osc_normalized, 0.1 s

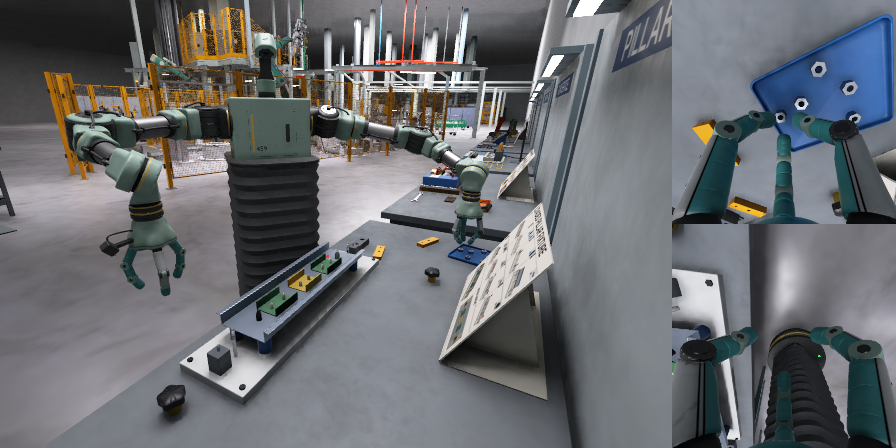R 542 -350 135, 0 0 -100, -96 -29 0, 69, tips 0 -42 147, 37 21 147, -37 21 146. L 425 614 52, 0 0 -100, 86 50 -1, 22, tips 0 19 147, 17 -9 147, -17 -10 147. Base. Camera 1271 -225 492, -88 35 -33, 37 93 1

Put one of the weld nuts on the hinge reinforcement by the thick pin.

[0.000, 0.000, 0.000, 0.000, 0.000, 0.000, 0.03, 0.000, 0.000, 0.000, 0.000, 0.000, 0.000, 0.000, 0.000, 0.000, 0.007, 0.007, -0.011, 0.022, -0.020, -0.195, 0.68, 0.000, 0.000, 0.000, 0.000, 0.000, 0.000, 0.000, 0.000, 0.000, 0.000, 0.000, 0.000]
